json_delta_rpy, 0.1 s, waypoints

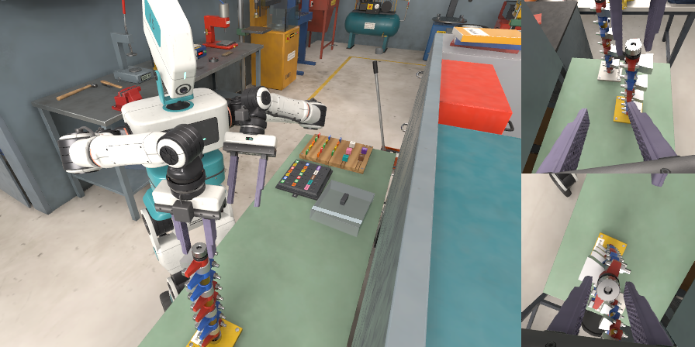R 570 -167 396, 0 0 -100, 70 71 0, 47. L 512 -17 421, 46 -45 -77, -70 -71 -1, 56. Base. Camera 1020 -304 917, -68 45 -58, 55 83 0

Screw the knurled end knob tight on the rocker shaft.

{"right": {"position": {"x": -0.6, "y": 0.0, "z": 0.3}, "rotation": {"roll": 0.0, "pitch": 0.0, "yaw": -0.1}, "grip": 0.05}, "left": {"position": {"x": -0.1, "y": 0.0, "z": 0.1}, "rotation": {"roll": 0.0, "pitch": 0.1, "yaw": -0.3}}}
